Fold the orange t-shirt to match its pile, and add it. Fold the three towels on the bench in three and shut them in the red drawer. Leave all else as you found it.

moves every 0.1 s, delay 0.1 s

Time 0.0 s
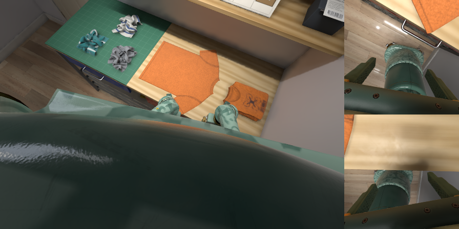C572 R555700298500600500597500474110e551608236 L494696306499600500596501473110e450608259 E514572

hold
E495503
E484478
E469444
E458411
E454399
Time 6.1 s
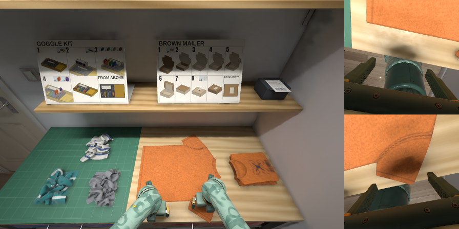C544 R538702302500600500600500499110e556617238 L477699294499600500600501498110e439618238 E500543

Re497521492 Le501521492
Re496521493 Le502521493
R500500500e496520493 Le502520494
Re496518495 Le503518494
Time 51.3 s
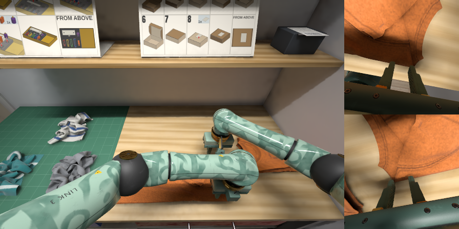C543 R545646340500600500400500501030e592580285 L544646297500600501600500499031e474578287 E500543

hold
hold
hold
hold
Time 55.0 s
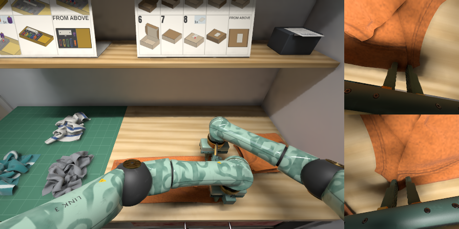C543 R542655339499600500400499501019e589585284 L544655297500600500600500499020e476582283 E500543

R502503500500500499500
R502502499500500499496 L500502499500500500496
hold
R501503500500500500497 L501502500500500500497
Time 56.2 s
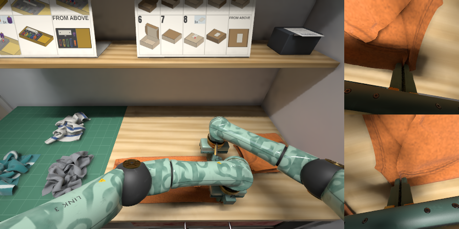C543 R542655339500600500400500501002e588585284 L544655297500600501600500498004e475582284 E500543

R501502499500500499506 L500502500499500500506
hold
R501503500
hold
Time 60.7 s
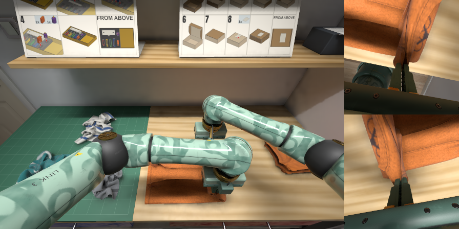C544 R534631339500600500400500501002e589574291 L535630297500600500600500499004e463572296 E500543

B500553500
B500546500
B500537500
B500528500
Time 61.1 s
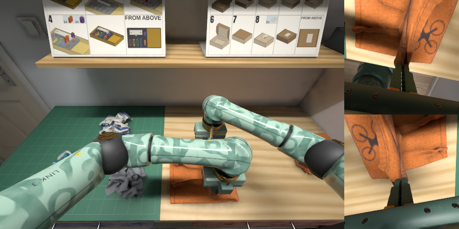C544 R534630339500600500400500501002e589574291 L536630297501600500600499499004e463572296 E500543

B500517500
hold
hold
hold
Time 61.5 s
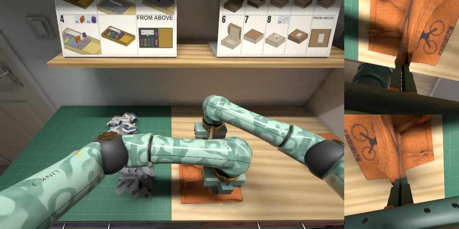C544 R534631339500600500400500501002e589574291 L536630297501600500600499499004e463572296 E500543

hold
hold
hold
hold
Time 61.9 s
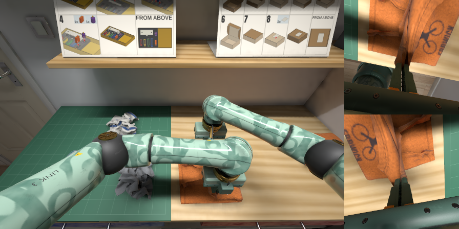C544 R534631339500600500400500501002e589574291 L535630297500600500600500499004e463572296 E500543

R499501499500500497500 L498501499500500497500
R497503499500500494500 L496503499500500494500
R494505500500500490500 L493505499500500490500
R494506500500500488500 L492507499500500488500
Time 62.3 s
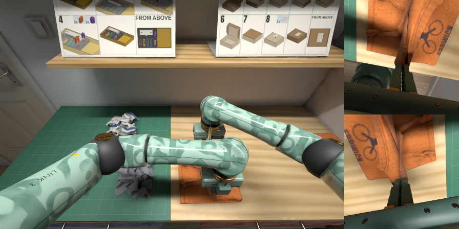C544 R534631339504600500400504501002e586574292 L534631297505600500600495499004e459574296 E500543

R493507499500500487500 L491507499499500487500
R493507499500500487500 L492507498499500487500
R493506499501500486500 L492507498500500486500
R494506499501500486500 L491507499500500486500
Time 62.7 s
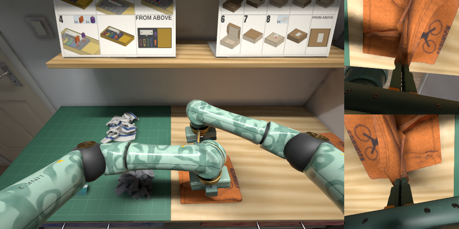C544 R531634339522598499402522501002e577573296 L531634297522597500597478499004e446581295 E500543

R493506499500499486500 L491507499500501486500
R493506499500499487500 L492506499500501487500
R494505499500500488500 L492506498500500488500
R495504499500500490500 L493505498500500489500
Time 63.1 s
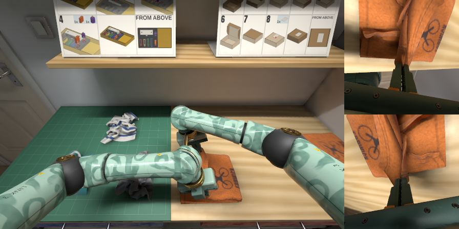C544 R528637339541591499409541501002e564573298 L527637297541591499591459498004e433589290 E500543

R496503499501500492500 L495504499500500492500
R497502499501500494500 L497502500500500494500
hold
R500500500 L499500499
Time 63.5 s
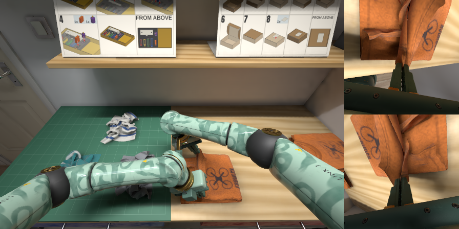C544 R526639339553585499415553501002e554573298 L525639296553585499585447499004e424593285 E500543

hold
hold
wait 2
R499500499
hold
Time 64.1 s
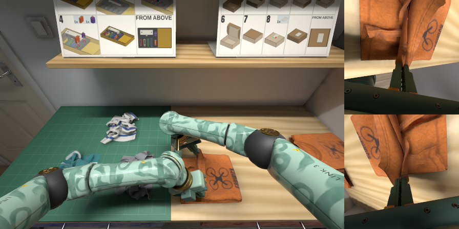C544 R526639339553585499415553501002e555573298 L525639296553585499585447499004e424593285 E500543

R499500500
hold
hold
hold
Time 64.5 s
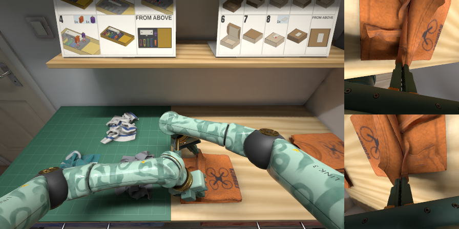C544 R526639339553585499415553501002e554573298 L525639296553585499585447499004e424593285 E500543

L501500499 B500501500
R502499499 L502500499 B500502500
R504499499 L504500499 B500504500
R506500500 L506499500 B500506500
R508500500 L507499500 B500508500
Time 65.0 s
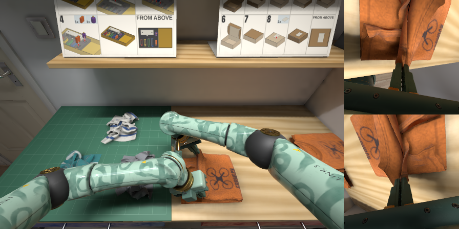C544 R527639338553585500415553501002e555573298 L526639296553585499585447499004e425593285 E500543

R510499500 L509499500 B500509500
R511499500 L511500499 B500511500
R513499499 L513500499 B500512500
R513500499 L513500499 B500514500
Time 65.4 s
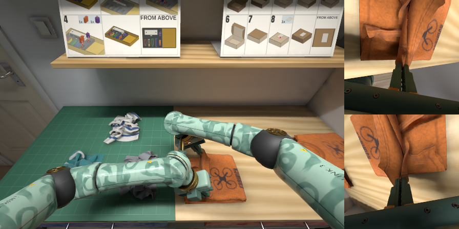C544 R531639339553585500415553502002e559573298 L530639296553585499585447499004e429593286 E500543

R515500500 L514499499 B500515500
R514500500 L514499500 B500515500
R515499499 L516499499 B501516500
R516499499 L516499499 B501516499
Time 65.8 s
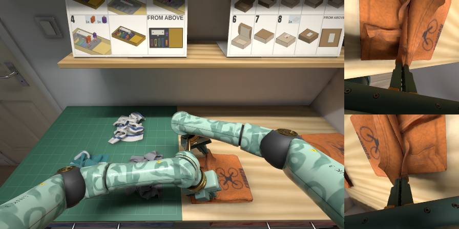C544 R537639338553585500415553501002e565573298 L536639296553585499585447499004e435594286 E500543

R516499500 L516499500 B500516499
R516500499 L516499499 B500516500
R515500499 L515499499 B500516500
R515500500 L514500500 B500515500
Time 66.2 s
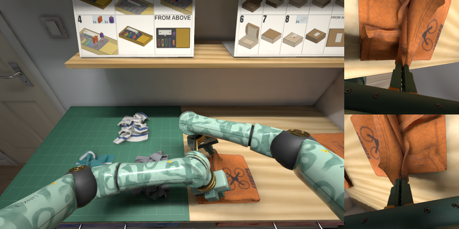C544 R544639338553585500415553502002e571573297 L543639296553585499585447499004e442593286 E500543

R513499500 L513499500 B500514500
R512499499 L513499499 B500513500
R511499499 L511499499 B500511500
R509499500 L509499499 B500510500
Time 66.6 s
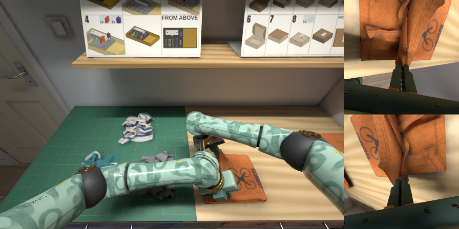C544 R549639338553585499415553501002e576573296 L548639296553585499585447499004e448593286 E500543

R508500500 L507500500 B500508500
R506500500 L505500500 B500506500
L504500499 B500504500
R502499499 L502499499
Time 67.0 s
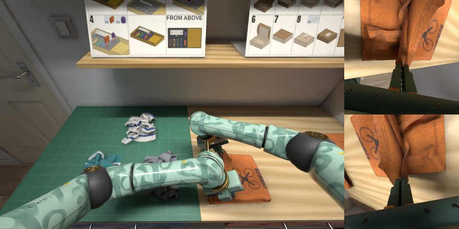C544 R553639338553585499415553501002e579573295 L552639296553585499585447499004e451593285 E500543

hold
hold
hold
hold
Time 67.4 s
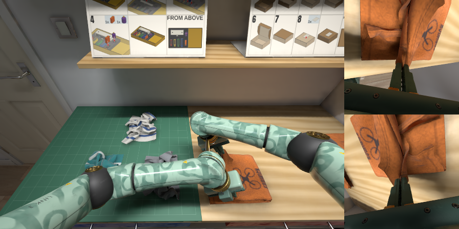C544 R553639338553585499415553501002e580573295 L552639296553585499585447499004e451593285 E500543

R498502499500500497500 L498502499500500497500
R497506499500500493500 L496506499500500493500
R494509500500500489500 L493509499500500489500
R492511500500499486500 L492511500500500486500
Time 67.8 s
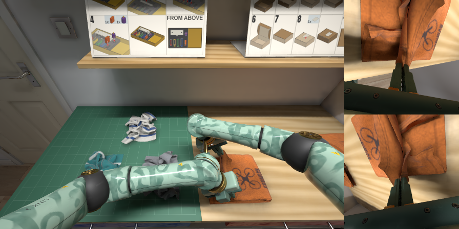C544 R552641338558581499419558501002e576573296 L551641296558581499581442499004e449594284 E500543

R492512499500499485500 L492512499499500484500
R492512499500499485500 L491512499500500484500
R492511500501500487500 L491511499500499486500
R493509500501499488500 L492510499500499488500
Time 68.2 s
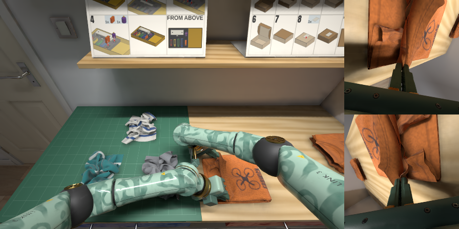C544 R549646338574567499433574500002e560578296 L547646296574567499567426499004e438601278 E500543

R495507499501499491500 L494507499500500491500
R496505500500499494500 L497504500500500494500
R498502500500500497500 L498503499500500497500
L499501499
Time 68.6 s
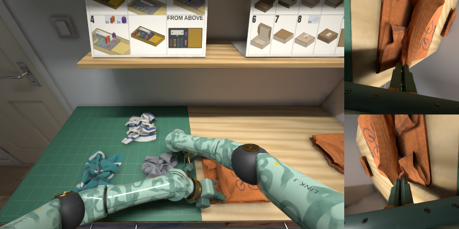C544 R547649338582557499443582500002e547581293 L545649296582558499558418499004e433604274 E500543

hold
R501500500
hold
R500500499500500500514 L500500500500500500512
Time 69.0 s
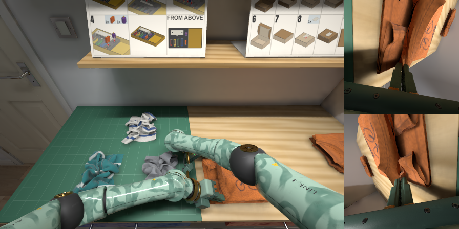C544 R547649338582557499443582501002e546581293 L545649296582557499557418499004e432604274 E500543

hold
hold
L500499499
hold
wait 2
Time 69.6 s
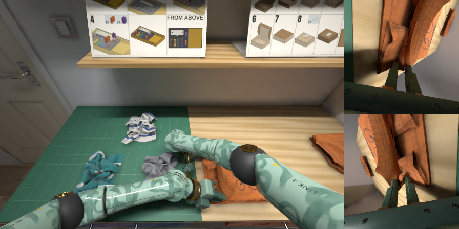C544 R547649338582557499443582501016e546581293 L545649296582557499557418499016e432604274 E500543

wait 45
R499499500 L499499500
R493497500500500501500 L493497500500500501500
R485494500 L485494500
R477491500500500502500 L478491499500500502500
R474489500500500503500 L476489499499500503500
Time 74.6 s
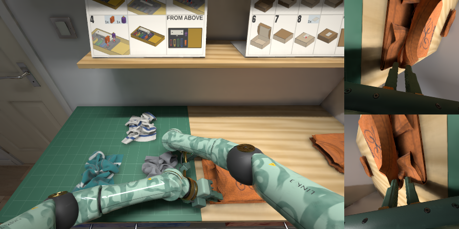C544 R543647338581558499442581501016e543581292 L541647296581558499558419499016e429603274 E500543

R481489500500500505500 L482489500499500506500
R489490499500500509500 L490491500500501509500
R495491499500500512500 L495491500500501511500
R497491500500500513500 L497492499500500513500
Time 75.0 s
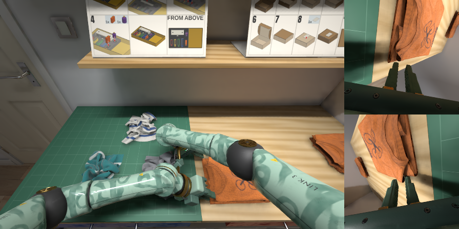C544 R535643338575566499434575501016e543578294 L534643296575566499566425499016e423601276 E500543

R497491500500500513500 L496492499500500514500
R496492499500500514500 L495492500500500514500
R496492499500500514500 L496492500500500514500
R497492500499501514500 L496492500500501514500
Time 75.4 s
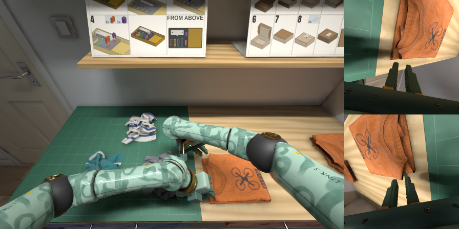C544 R534640338560580500420560501016e556576297 L532640296561580499580439500016e427597282 E500543

R497493500499501512500 L497493499500501513500
R498494500500500510500 L497495499500500511500
R498496499500500508500 L498496500500500508500
R499497499500500506500 L499497500500500506500
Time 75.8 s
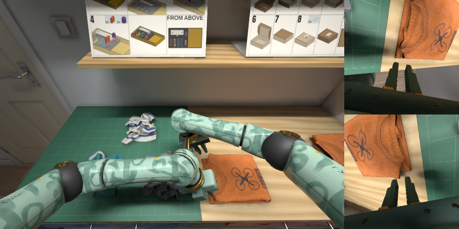C544 R533637338546589500411546501016e565574297 L531637296546589500589454499016e433591288 E500543

hold
hold
hold
B500496500
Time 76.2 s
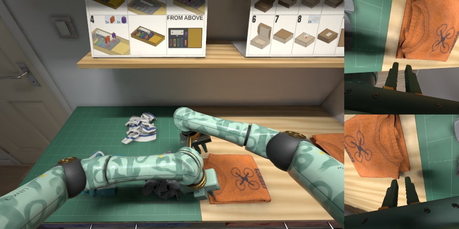C544 R532637338542591500409542501016e568574297 L531637296542591499591458499016e435589290 E500543

B501486500
B501473500
B502463501
B502463501
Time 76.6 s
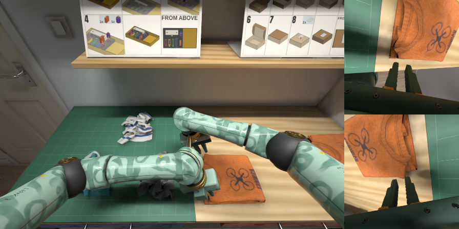C544 R533637338543590500410543501016e567574297 L531637296543590499590457499016e434589290 E500543

B501469500
B500482500
hold
hold
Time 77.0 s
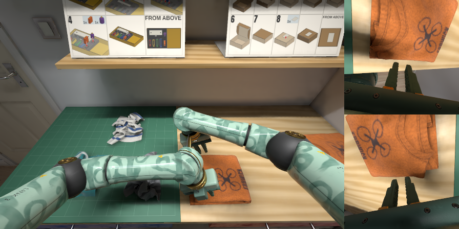C544 R532637338542591500409542501016e567574297 L530637296542591499591458499016e434589290 E500543

hold
hold
hold
hold
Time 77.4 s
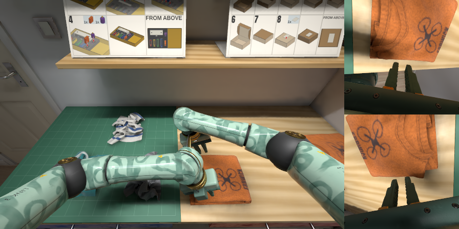C544 R532637338542591500409542501016e568574297 L530637296542591499591458499016e435589290 E500543

R499500500500500500530 L499500500500500500530
R500502499500500503500 L500502500500500503500
R500504499500500506500 L500504500500500506500
R500506499500500509500 L501506500500500509500
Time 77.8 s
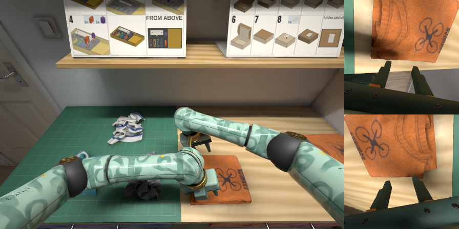C544 R532637338540592500408540501046e569575297 L531637296540592499592460499046e436589290 E500543

R499508499500500511500 L500509500500500511500
R499510498500500512500 L499510500501501513500
R498510498501500513500 L499509500501501513500
R498509498501501513500 L500509500500500513500
